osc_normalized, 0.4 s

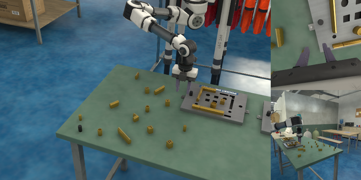R 637 74 83, 0 1 -100, -1 100 1, 41. Base. Camera 1845 324 927, -76 -31 -57, -39 92 1

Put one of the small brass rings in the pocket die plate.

[0.473, -0.502, -0.016, -0.003, 0.002, -0.033, 0.26, 0.000, 0.000, 0.000]
